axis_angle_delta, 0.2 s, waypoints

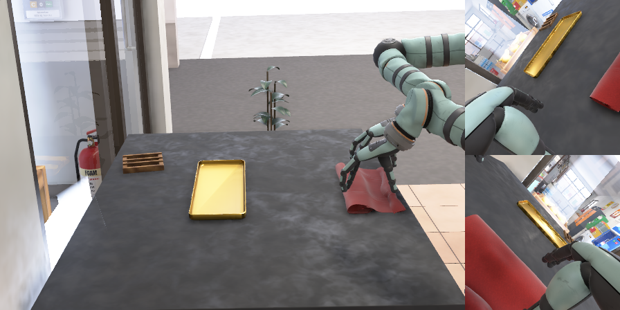R 478 -2 73, 20 -1 -98, 98 -1 20, 81, tips 13 -10 103, 18 88 105, 4 90 105. L 528 230 101, 0 0 -100, -98 20 0, 81, tips 13 11 103, 17 -86 105, 3 -90 106. Base. Camera 749 1416 606, 5 -94 -34, -100 -4 -3

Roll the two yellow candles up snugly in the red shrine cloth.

right position: 0.0 0.0 0.0; gripper: 6.9; thumb: 4.6 4.2 -0.7; index: 0.3 2.1 -1.2; middle: 0.0 1.9 -0.5
left thumb: 0.0 0.1 0.0; index: 0.0 -0.3 -0.2; middle: 0.0 0.0 0.0
base: 0.0 0.0 0.0
